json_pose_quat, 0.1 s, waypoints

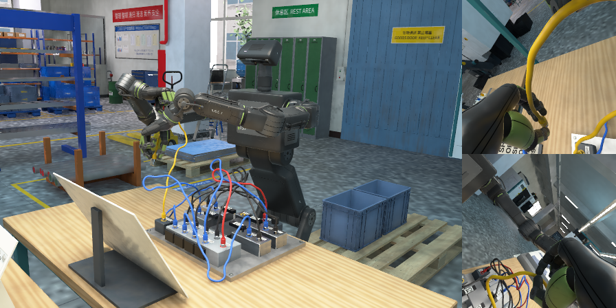R 495 -65 403, -3 61 -79, -37 73 58, 0, tips 18 36 107, 19 51 108, 7 45 63, -10 43 56, -22 42 51. L 612 -42 278, 3 -1 -100, -41 91 -2, 17, tips 15 -32 125, 24 -64 126, 6 -62 125, -10 -40 63, -21 -39 57. Base. Camera 1553 1011 612, -77 -60 -23, -62 79 3
{"right": {"position": [0.495, -0.065, 0.403], "rotation": [0.048, -0.185, 0.928, 0.321], "gripper": 0.000, "thumb": [0.018, 0.036, 0.107], "index": [0.019, 0.051, 0.108], "middle": [0.007, 0.045, 0.063], "ring": [-0.010, 0.043, 0.056], "little": [-0.022, 0.042, 0.051]}, "left": {"position": [0.612, -0.042, 0.278], "rotation": [0.013, -0.211, 0.977, -0.007], "gripper": 0.017, "thumb": [0.015, -0.032, 0.125], "index": [0.024, -0.064, 0.126], "middle": [0.006, -0.062, 0.125], "ring": [-0.010, -0.040, 0.063], "little": [-0.021, -0.039, 0.057]}, "base": [0.000, 0.000, 0.000]}

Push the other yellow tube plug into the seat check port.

{"right": {"position": [0.495, -0.066, 0.403], "rotation": [0.049, -0.182, 0.929, 0.319], "thumb": [0.018, 0.043, 0.103], "index": [0.020, 0.044, 0.104], "little": [-0.021, 0.041, 0.051]}, "left": {"position": [0.611, -0.043, 0.278], "rotation": [0.010, -0.211, 0.977, -0.011], "gripper": 0.019, "thumb": [0.015, -0.030, 0.124], "middle": [0.007, -0.064, 0.125], "ring": [-0.010, -0.040, 0.065]}, "base": [0.000, -0.001, 0.000]}
